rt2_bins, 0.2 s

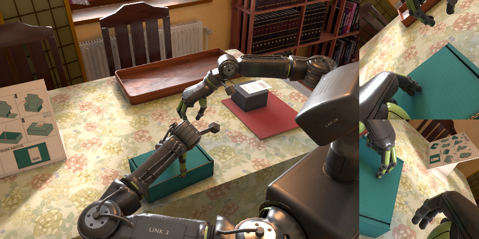R 564 -70 885, 12 5 -99, 46 88 10, 28, tips 15 25 124, 24 68 125, 6 69 126, -10 40 66, -21 39 60. L 462 90 836, 1 0 -100, -98 20 -2, 85, tips 15 3 124, 24 -96 126, 6 -98 125, -10 -40 66, -22 -39 59. Base. Camera -143 529 1544, 64 -50 -58, -63 -77 -5

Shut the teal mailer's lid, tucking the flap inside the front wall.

0 107 99 138 133 128 103 180 128 128 128 128 128 128 128 128 128 128 128 128 128 128 128 128 128 136 128 128 128 36 128 128 128 128 128 128 128 128 128 128 128 128 128 128 128 128 128 128
